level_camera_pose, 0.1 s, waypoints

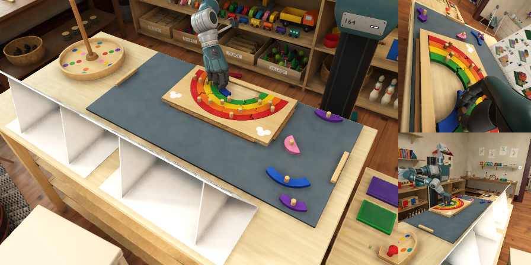R 36 733 926, 4 100 1, 28 0 -96, 6, tips 14 35 124, 24 56 126, 6 58 125, -10 41 62, -22 39 57. Base. Camera 780, -4 73 68, 100 6 0
R509683482504600501528500404006t500500500i500500500m500500500r500500500l500500500 B500500500

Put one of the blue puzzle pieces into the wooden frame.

R509684482504600501525500403001t501504499i500499500m501497500r500499501l500500501 B500500501
